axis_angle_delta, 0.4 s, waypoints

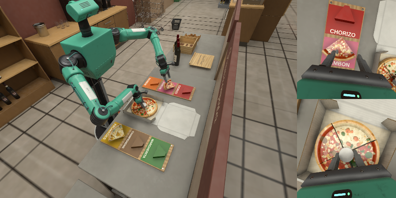R 463 -9 47, 30 17 -94, 50 -87 0, 45. L 571 307 138, 34 0 -94, -1 -100 -1, 71. Base. Camera 916 -741 984, -34 62 -71, 90 43 -5

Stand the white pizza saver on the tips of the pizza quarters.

right position: 0.0 0.0 -1.0; gripper: 4.3
left position: 0.0 0.0 0.0
base: 0.0 0.0 0.0
